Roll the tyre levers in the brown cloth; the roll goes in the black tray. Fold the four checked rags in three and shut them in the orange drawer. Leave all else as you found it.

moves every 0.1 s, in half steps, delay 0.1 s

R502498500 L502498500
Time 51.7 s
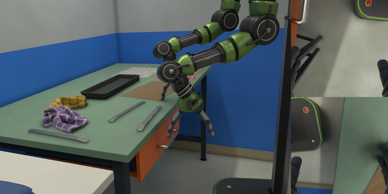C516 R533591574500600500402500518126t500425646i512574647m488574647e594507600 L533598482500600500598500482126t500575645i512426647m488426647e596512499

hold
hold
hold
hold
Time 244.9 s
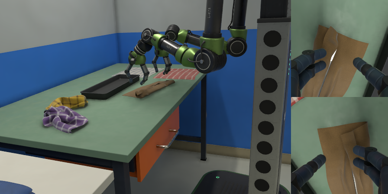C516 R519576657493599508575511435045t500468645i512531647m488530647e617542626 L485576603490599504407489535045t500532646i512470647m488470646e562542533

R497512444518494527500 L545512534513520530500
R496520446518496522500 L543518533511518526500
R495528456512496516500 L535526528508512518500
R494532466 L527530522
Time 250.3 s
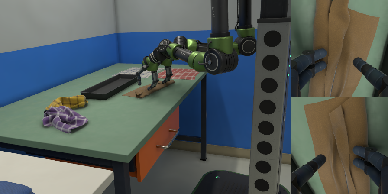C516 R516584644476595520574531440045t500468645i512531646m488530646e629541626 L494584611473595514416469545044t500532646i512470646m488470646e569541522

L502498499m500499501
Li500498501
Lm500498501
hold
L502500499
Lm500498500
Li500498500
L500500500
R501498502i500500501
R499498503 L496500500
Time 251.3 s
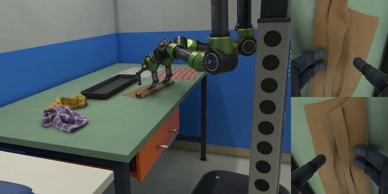C516 R516584644476595520574531440045t500468645i512531646m488530646e629541626 L494584611473595514416469545045t500532646i512470647m488470647e569541522

R497498506 L493500500
R496500509 L488500500
R494500513 L485500502
R493502516 L482502501
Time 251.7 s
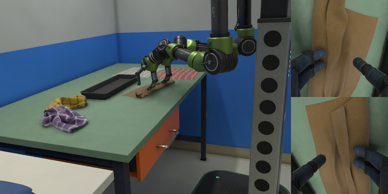C516 R516584645476595520574531440045t500468645i512531647m488530646e628541626 L493584611473595514416469545046t500532646i512469647m488469647e569541523

R492502518i500500499 L481502499
R492504518 L481504499i500501500
R492504518 L478506499501502502500
R492506518 L478508499
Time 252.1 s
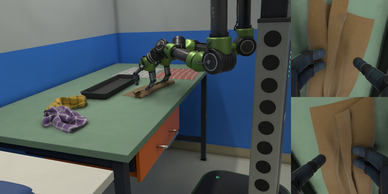C516 R515584648476595519574531440045t500468645i512530646m488530646e627541625 L491584612473595514416470545046t500532646i512468646m488469647e568541524

R494506517 L477510497m500500501
R494506517 L479512496i500501501m500500501
R494504517 L479512496
R493504520 L479512496i500499501
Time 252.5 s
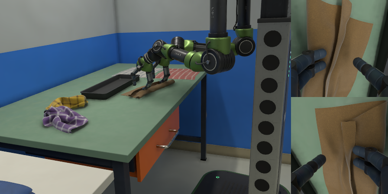C516 R513585651476595519574531440045t500468645i512530646m488530646e626542625 L487584612473595515416469545044t500532646i512471646m488470646e567542526

R492504518 L477512497
R492504518 L479512496i500497501m500497501
R494504517 L479512496i500496501m500496501
R494506517 L480514493
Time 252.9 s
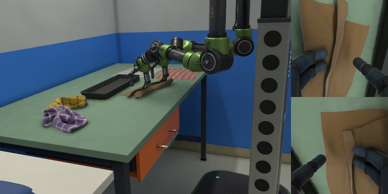C516 R512586654475595519574531440045t500468645i512530646m488530646e625542625 L484585612473595515416469545043t500532646i512472646m488471646e566542528

R493506516 L481516495m500496501
R493508516 L481516495i500495502
R493508516 L481516495m500496501
R493508516 L481518495i500495501
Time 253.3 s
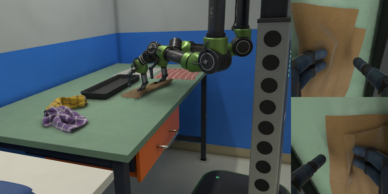C516 R511587657475595519574531440045t500468645i512530646m488530646e623542625 L481586612473595515416469545044t500532646i512471646m488470647e565542529

R491506517 L478518494m500497500
R491504517 L476518495
R490502518 L476516495
R491498517 L477512497
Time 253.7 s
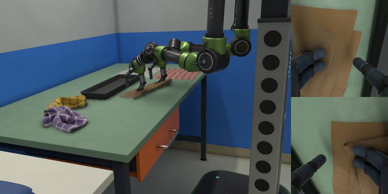C516 R510588660476595519574531440045t500468645i512530646m488530646e621542625 L478586612474595514416470545046t500532646i512468647m488469646e564542531

R490492515 L480508498m500498501
R489488513 L480504498i500499501
R489486513 L483500498
R493484511 L485494497i500501500
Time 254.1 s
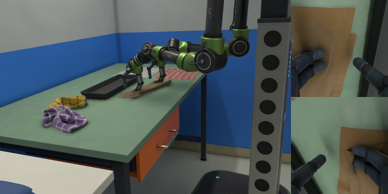C516 R508587663475595519574531440045t500468645i512530646m488530646e619542626 L474586612474595514416470545047t500532646i512467647m488468646e562542533

R496482509 L489488497m500499501
R499480505 L492482498i500502499m500500501
R502478503 L496480498
R502478503 L496478498m500502500
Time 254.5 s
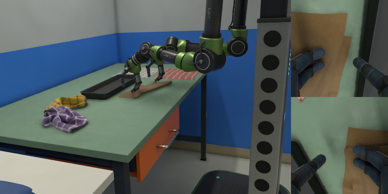C516 R507585664476595519574531440045t500468645i512530646m488530646e618542626 L472585612473595515416469545047t500532646i512468647m488467647e561542533

R503478505 L498478497i500501500m500502499
R503480505 L496478498
R502480503 L498478497
R502478503 L496478498
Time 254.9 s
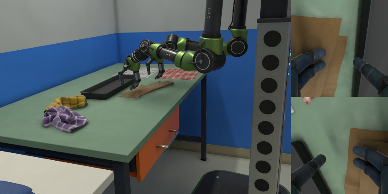C516 R507582665476595520574531440045t500468645i512530646m488530646e618542626 L471582612473595515416469545046t500532646i512469647m488469647e561542533

R502478503 L498478497
R502480503 L498480497
R502484503 L499482498
R501486502 L499486498
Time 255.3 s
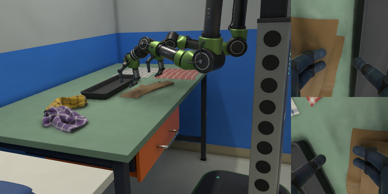C516 R507578666476595520574531440045t500468645i512530646m488530646e618542626 L471578611473595515416469545045t500532646i512469647m488469646e561542534

L499490498
R500494500
hold
R502498499 L502498499
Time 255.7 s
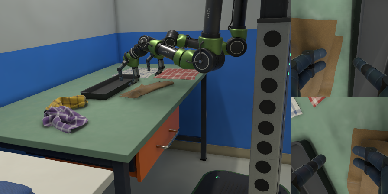C516 R507577666475595520574531440045t500468645i512530646m488530646e617542626 L470577611473595515416469545045t500532646i512469647m488469646e561542534

hold
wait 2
Rt500501500m500499500 Lt500499500i500501500m500501500
R503498498499502498500t500505500i500496500m500495500 L501500497500498500500t500495500i500505500m500505500
R502500496497506499500 L500500496501496497500
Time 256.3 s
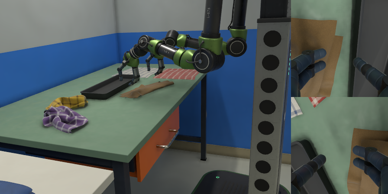C516 R507577666475595520574531440045t500468645i512530646m488530646e617542626 L470577611473595515416469545045t500532646i512470647m488469646e560542534

R505500492495512499500t500505500i500496500m500495500 L499500494500492496500t500495500i500505500m500505500
R508502490492518498500t500504500i500496500m500496500 L497500490500488493500t500499500i500501500m500501500
R511500487489524497500i500499500m500499500 L495500487500484488500t500493498i500505499m500505499
R512502486486530496500t500509498i500494499m500493499 L494502482499480487500t500498500i500502500m500502500
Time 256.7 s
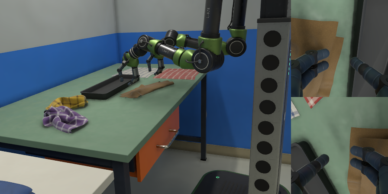C516 R508577665477596518571529435034t500474645i512526646m488525646e616542626 L470577611474596514414471542035t500527646i512475647m488475646e560542535

R513502483485534495500t500502500i500499500m500498500 L493502481498476485500t500495499i500504499m500504499
R514502480484536493500t500507498i500494499m500494499 L493502481498474485500t500501500i500499500m500499500
R514500480484538493500t500496501i500500501m500502501 L492502482498474485500t500501500i500500501m500500501
R514502480484538493500t500496501 L493504481496474486500t500502501i500499501
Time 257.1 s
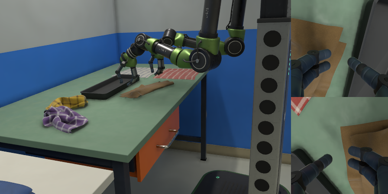C516 R510577663483597514558522422025t500480645i512522646m488521646e614542626 L469577608480597511408478531028t500522645i512478646m488478646e557541537

R514502480486538492500 L493504481496474486500
R513502479486538492500 L493502481496474486500
R516502479488538491500 L493502481496474486500
R514502480488538491500 L491502480496474486500
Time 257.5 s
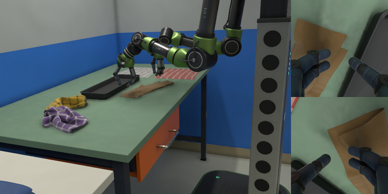C516 R512578659490599508538512408029t500476645i512523647m488523647e608541627 L468578604488599506402487516030t500524646i512477647m488477647e553541540

R514502480488538491500 L492502482494474485500
R514502480489536490500 L493502481495476487500
R513502483490532492500 L495502484494478490500
R512502486492528491500 L496502486495482491500
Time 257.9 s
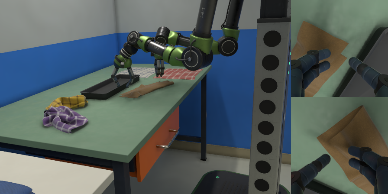C516 R514579656495600504521505402029t500476645i512523647m488523647e605541627 L466579601495600503400495503030t500524646i512477647m488477647e550540543

R510502489494520494500 L497500490496486493500
R505500493497514495500 L498500492497490495500
hold
hold
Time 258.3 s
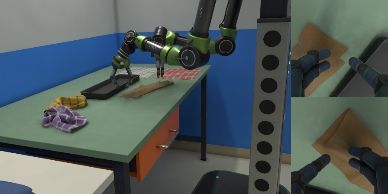C516 R516579654500600501507501400029t500476645i512523647m488523647e601540627 L466579599499600500400499494030t500524646i512477647m488477647e548539544

hold
L502498499
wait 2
R503500501t500501500i500499500m500499500 L502500499t500499500i500501500m500501500
R503502501 L503504501500498500500
R504508502 L503510501500496500500
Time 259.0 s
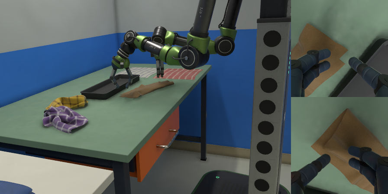C516 R516579654500600500507500400029t500476645i512522647m488523647e601540627 L465579599500600500400500493030t500524646i512477647m488477647e548539545

R502512503 L505516501500494500500
R501518506 L505524501500490500500
R501522506 L506530503500488500500
R502526508 L506532503500488500500
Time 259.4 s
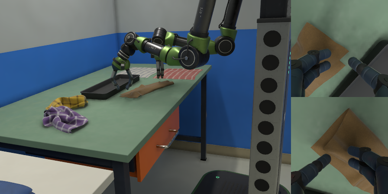C516 R516581655500600500507500400028t500477645i512522647m488522647e602540627 L466582599500600500400500490029t500523646i512478647m488478647e548539545

R502526508 L506532503500488500500
R501524506 L505530501500488500500
R501518506 L505526501500490500500
R500514504 L505518501500492500500
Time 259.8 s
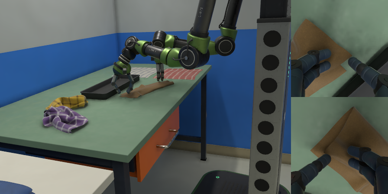C516 R516585656500600500507500400028t500477645i512522647m488522647e602540628 L467587600500600500401500483029t500523646i512478647m488478647e548539545

R501508502 L504512500
L503506501
hold
R502500499
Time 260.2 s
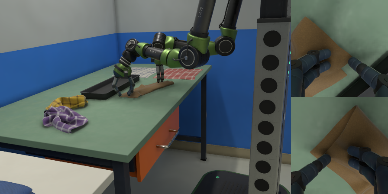C516 R516587657500600500507500400028t500477645i512522647m488522647e602540628 L467590600500600500402500480029t500523646i512478647m488478647e548539545

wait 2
Lm500499500
hold
R503500501 L502498499
R503502501 Lm500499500
R503504501
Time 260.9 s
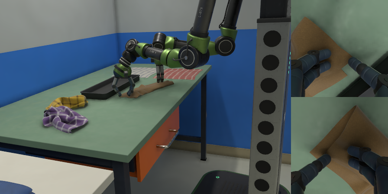C516 R516587657500600500507500400028t500477645i512522647m488522647e602540628 L467590600500600500402500480028t500523646i512478647m488478647e548539545

R502504499
R502504499
hold
hold
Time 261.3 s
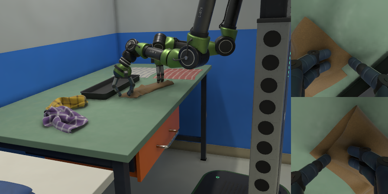C516 R516588657500600500507500400028t500477645i512522647m488522647e602540628 L467590600500600500402500480028t500523646i512478647m488478647e548539545

Lm500499500
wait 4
R502500499m500501499
hold
R502502496
R503502494
R506504490i500501500m500500501
R508504486
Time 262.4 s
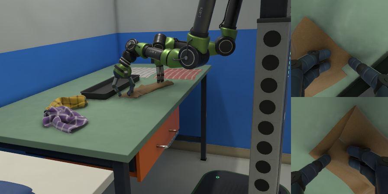C516 R516589656500600500507500400027t500477645i512521646m488522646e602540628 L467590600500600500402500480029t500523646i512478647m488478646e548539545

R509502483
R509502481i500503501
R509502481
R509502481498500501500i500504501m500504502 Lm500500501
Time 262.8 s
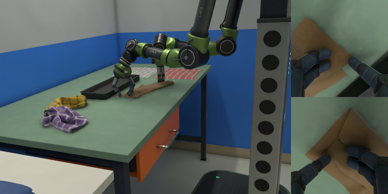C516 R517589654500600500507500400026t500477645i512520646m488519646e604540627 L467590600500600500402500480029t500523646i512478647m488478646e548539545

R509502481m500505502
R511502480i500504501m500505502
R511502480i500504501m500505502
R510504482 Lm500499500
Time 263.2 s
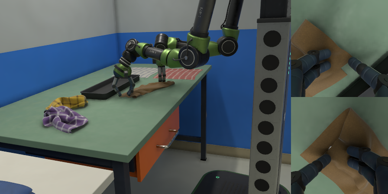C516 R518589651500600500507500400027t500477645i512521646m488521646e605541627 L467590600500600500402500480028t500523646i512478647m488479647e548539545

R507502484i500505501m500504501
Rm500500499
R504500491i500506502m500498499 Lm500498500
hold
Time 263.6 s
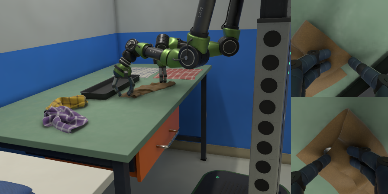C516 R519589649500600500507500400028t500477645i512521646m488524648e606541626 L467590600500600500402500480028t500523646i512478647m488479647e548539545

hold
Lm500498500
R502502499
hold
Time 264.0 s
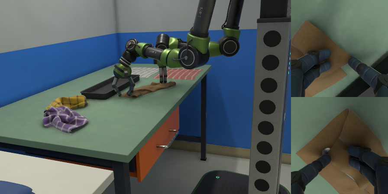C516 R519589649500600500507500400028t500477645i512522647m488523647e607541626 L467590600500600500402500480028t500523646i512478647m488479646e548539545

Lm500498501
hold
L502500499m500497501
L502502499
R502502499
hold
R502504499 L502502499
hold
Li500501500
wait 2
Ri500503501
hold
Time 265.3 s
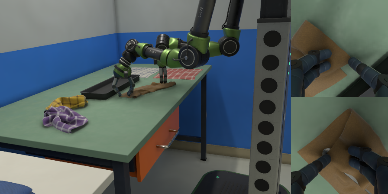C516 R519589649500600500507500400028t500477645i512523647m488523647e607541626 L467590600500600500402500480028t500523646i512478647m488478647e548539545

L502502499
R502502499498500501500 L502502499502500499500
R500504500496500500500 L502504499501500495500i500500499
R500504500493500500500 L502504499502500492500
hold
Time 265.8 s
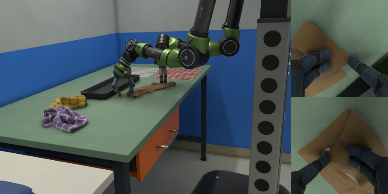C516 R519589649500600499507499400028t500477645i512523647m488523647e607541626 L467590600501600501402501480028t500523646i512479647m488478646e548539545

Li500499500
Ri500502500
hold
Ri500501500 Li500500501
hold
Rt500499501
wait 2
Ri500500501 Lm500499500
Rt500503500i500497500m500496499 Lt500497500i500504500m500502500
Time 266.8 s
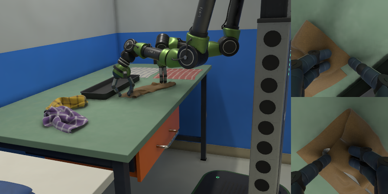C516 R519589649500600497507497400029t500477646i512523647m488523647e606541626 L467590600504600501402504480028t500523645i512478647m488477647e547539546

Rt500505500i500495500m500494500 Lt500495500i500505500m500505500
Ri500494500 Li500505500
Rt500505500i500494500m500495500 L502504499t500495500i500506500m500505500
Rt500504501i500494500m500494500 Lt500496500i500505500m500505500
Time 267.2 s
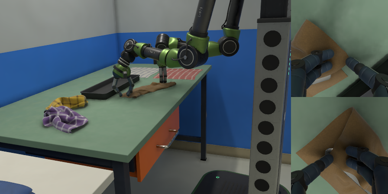C516 R519589649500600497507497400018t500482645i512517647m488517647e606541626 L467591600504600501402504480018t500518645i512484647m488482647e547539546

Rt500504501i500494500m500494500 Lt500496500i500506500m500505500
Rt500505500i500494499m500494499 Lt500496501i500506500m500505500
Rt500506500i500494500m500492499 Lt500496501i500506500m500506500
Rt500506500i500494500m500497499 L502504499t500496501i500506500m500506500
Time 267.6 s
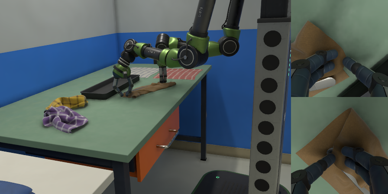C516 R519589649500600497507497400011t500485646i512511647m488515648e606541626 L467591600504600501402504480008t500513645i512490647m488486647e547539546

R500504500t500506500i500495500 Lt500495500i500506500m500506500
Rt500506500i500494500 Lt500494500i500506500m500507500
Rt500506500i500494500 Lt500494499i500506499m500507499
Rt500506500i500494500 Lt500495500m500502499
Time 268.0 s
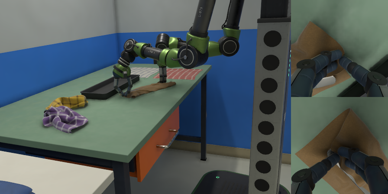C516 R519589648500600496507496400001t500493646i512505648m488516648e606541626 L467590600504600501402504480000t500507646i512496647m488491647e547539546

Rt500503499i500497499 L501504497t500498499i500502499m500502499
R500504500t500507497i500493497m500492498 Lt500495498i500506498m500506498
Rt500511494i500489494m500488496 Lt500490495i500510496m500510497
Rt500514493i500486493m500486495 Lt500487493i500512494m500512495
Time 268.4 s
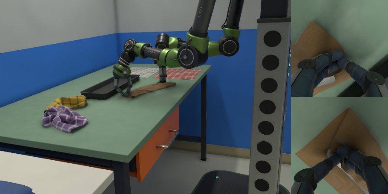C516 R519589648500600496507496400000t500497645i512503647m488512647e606541626 L467591600504600501402504480000t500505645i512498647m488494646e547539546

Rt500511494i500488494
Rt500506497i500492496m500495498 Lt500489494
R502502499t500503499i500494498m500497499
R502504499t500504499
Rt500505498i500493497m500496499 L501504497
